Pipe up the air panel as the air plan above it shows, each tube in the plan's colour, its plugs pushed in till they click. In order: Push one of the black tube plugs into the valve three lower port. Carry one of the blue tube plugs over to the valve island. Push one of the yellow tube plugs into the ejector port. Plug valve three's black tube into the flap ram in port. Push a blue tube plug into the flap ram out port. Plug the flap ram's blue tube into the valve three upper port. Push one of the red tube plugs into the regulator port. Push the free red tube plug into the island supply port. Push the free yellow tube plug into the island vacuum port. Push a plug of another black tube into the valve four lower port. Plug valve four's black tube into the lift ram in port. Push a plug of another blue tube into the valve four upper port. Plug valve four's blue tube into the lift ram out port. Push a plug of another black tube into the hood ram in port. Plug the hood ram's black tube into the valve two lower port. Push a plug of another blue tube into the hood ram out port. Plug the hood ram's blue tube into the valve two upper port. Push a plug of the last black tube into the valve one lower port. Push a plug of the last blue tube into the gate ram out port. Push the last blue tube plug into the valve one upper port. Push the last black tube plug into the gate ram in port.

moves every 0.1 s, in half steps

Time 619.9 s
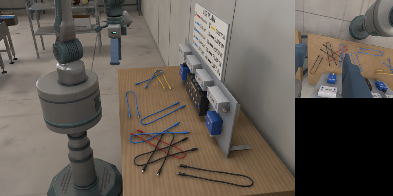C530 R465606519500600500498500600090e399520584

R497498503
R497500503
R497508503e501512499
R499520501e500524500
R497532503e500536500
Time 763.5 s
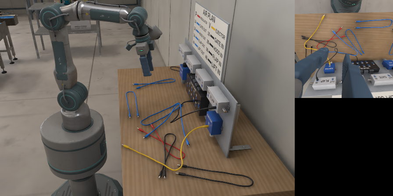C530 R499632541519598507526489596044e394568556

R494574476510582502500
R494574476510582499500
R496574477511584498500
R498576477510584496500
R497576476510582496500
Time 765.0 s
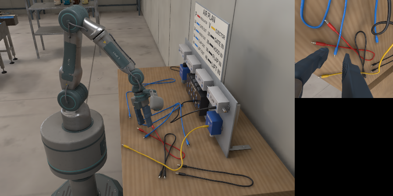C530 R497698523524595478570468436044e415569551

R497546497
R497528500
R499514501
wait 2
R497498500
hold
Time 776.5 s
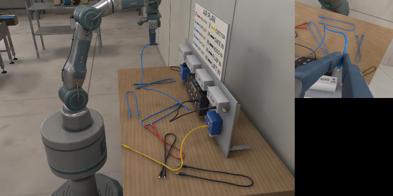C530 R502627632500600504487496599009e425573573

R493464587494448500500
R494464589496456498500
R493466587497466500500
R494468583500476500500
R495470575500488500500
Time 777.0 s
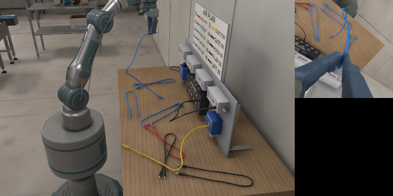C530 R500618656500600500455500589009e436582591

R495474561500496500500
R496482544
R497488527
R497492511
hold
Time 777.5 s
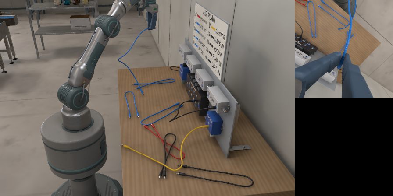C530 R500615665500600500454500589009e442591603

hold
hold
hold
hold
hold
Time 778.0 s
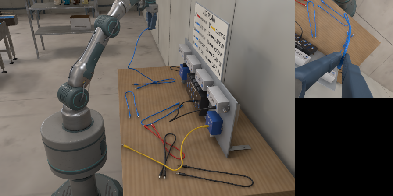C530 R500615665500600500454500589009e442591603

hold
hold
hold
hold
hold
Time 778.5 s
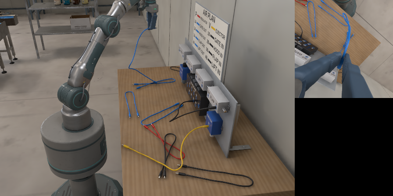C530 R500615665500600500454500589009e442591603

hold
hold
hold
hold
hold
hold
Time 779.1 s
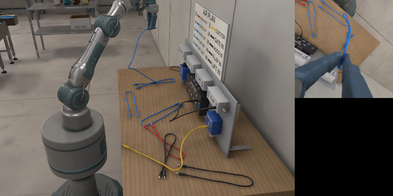C530 R500615665500600500454500589009e442591603

R493504477
R488512454
R481516425501496499500
R478524410501490499500
R473530398500482500500
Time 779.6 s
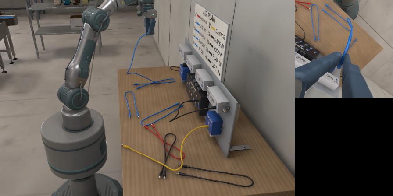C530 R496620649500600500450500586009e431579587

R473534392500476500500
R473534392499470499500
R472532391499466499500
R475532391497464500500
R479532390499464501500
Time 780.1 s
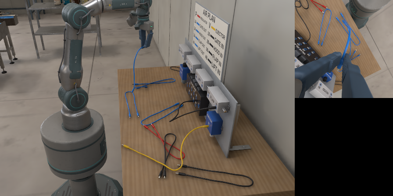C530 R490630620501600501426500567009e414570566

R486532389499464501500
R492530389499468499500
R502530388499474499500
R510528389497482500500
R521526389497496500500
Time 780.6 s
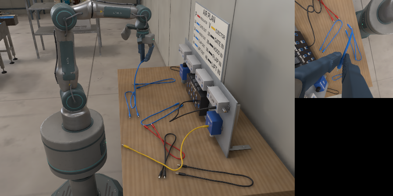C530 R491639590500600502412499548009e402568556

R531524391497508500500
R541520393499522499500
R552518397499532499500
R562514401497542500500
R570512407497548500500
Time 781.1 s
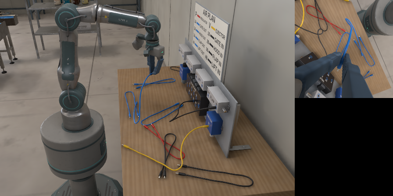C530 R504645563501600502428499569009e408568555

R577510412499552499500
R581508416499556499500
R582508418499558499500
R585508418497556497500
R585508418497550497500
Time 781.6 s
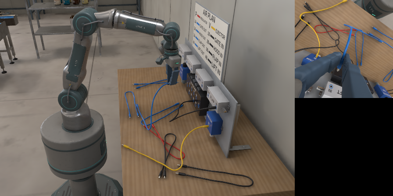C530 R526648540502600501470499595009e429573551

R585510424499542499500
R585516437499528499500
R585522453499514499500
R572530478
R557534497499502499500
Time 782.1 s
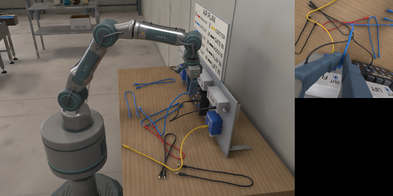C530 R547655528502600501487499599009e451583544

R539528508
R525518507
R512508505
R504502502
hold
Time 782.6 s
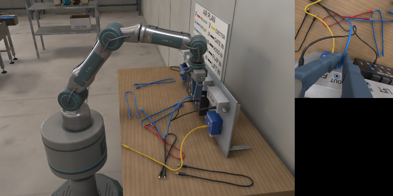C530 R553658529503600501487500599009e457587544

R499498501
hold
hold
hold
hold
R497496503
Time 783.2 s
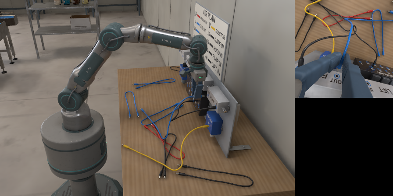C530 R553659529503600501487500599009e457587544

R497496506
hold
hold
R497498500
hold
R500496500
